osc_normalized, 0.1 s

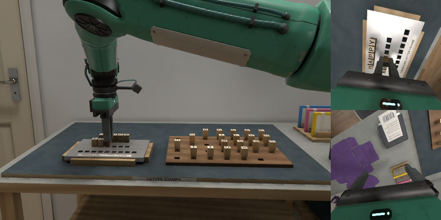R 574 64 246, 0 0 -100, 0 100 0, 110. L 334 819 67, 1 -1 -100, -97 -24 0, 16. Base. Camera -357 418 320, 93 30 -22, 30 -95 -1

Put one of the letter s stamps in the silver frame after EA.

[0.000, 0.000, 0.000, 0.000, 0.000, 0.000, -1.00, 0.003, 0.003, -0.024, 0.000, 0.000, 0.000, 1.00, 0.000, 0.000, 0.000]
